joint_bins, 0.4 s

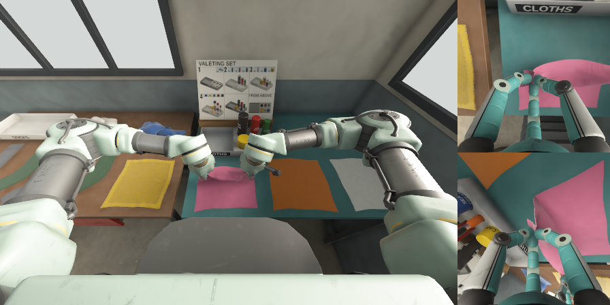R joints 83 28 -103 121 -153 97 128, 462 -85 115, 33 1 -94, -49 85 -16, 0, tips 0 -8 146, 4 6 146, -4 1 145. L joints 79 30 -99 122 -157 103 5, 456 97 115, 33 1 -95, 49 -86 16, 2, tips 0 7 147, 11 -6 147, -7 -4 147. Torso joints 441. Base. Head 0 50. Camera 104 0 652, 64 0 -77, 0 -100 0

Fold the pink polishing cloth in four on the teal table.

127 128 127 130 125 129 130 50 128 128 128 128 128 128 128 128 128 131 128 123 130 129 124 134 52 128 128 128 128 128 128 128 128 128 129 128 128 128 128 128
